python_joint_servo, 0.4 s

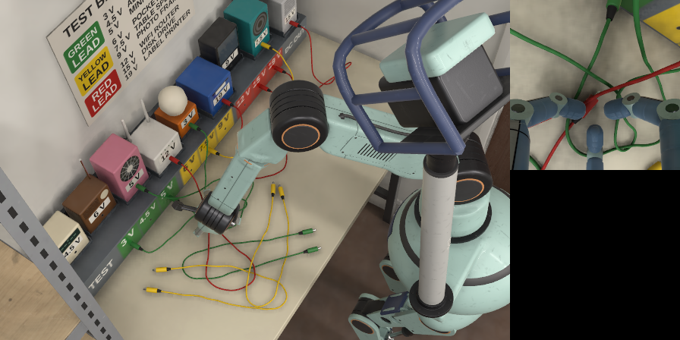R joints -37 46 102 117 -36 12, 470 233 18, 37 -30 -88, -21 -95 23, 23, tips 0 -20 133, 17 9 132, -17 10 133. Torso joints 287. Base. Camera -164 806 1541, 34 -41 -84, -83 -55 -7
arm.servo_j([-0.646, 0.811, 1.778, 2.042, -0.627, 0.205])
arm.gripper.move(0.023)
arm.move_thumb(0.000, -0.020, 0.133)
arm.move_index(0.017, 0.009, 0.132)
arm.move_middle(-0.017, 0.010, 0.133)
torso.move(0.287)
base.move(0.000, 0.000, 0.000)

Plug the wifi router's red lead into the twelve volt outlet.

arm.servo_j([-0.651, 0.841, 1.770, 2.012, -0.619, 0.246])
arm.move_thumb(0.000, -0.020, 0.132)
arm.move_index(0.017, 0.010, 0.133)
